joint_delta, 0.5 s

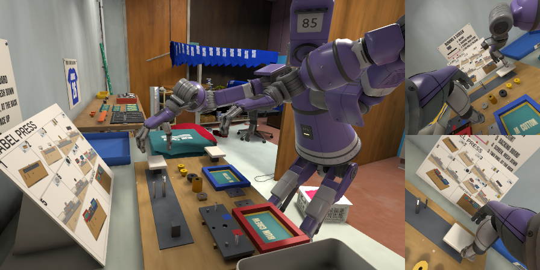R joints 104 31 -60 86 39 -83 53, 674 -149 115, 5 -1 -100, 99 -15 5, 72, tips 15 3 125, 21 90 125, 4 90 126, -13 90 122. L joints -13 140 52 135 45 -55 101, 505 64 200, 30 -9 -95, -92 24 -32, 73, tips 15 -3 125, 21 -91 126, 4 -91 125, -12 -92 122. Torso joints 324. Base. Camera 954 562 390, -53 -80 -29, -84 54 3

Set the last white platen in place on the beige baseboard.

R462587511595517639362501t500499500i500500500m500500500r500500500 L500500500500500500500501t500500500i500500500m500501500r500500500 B500500500
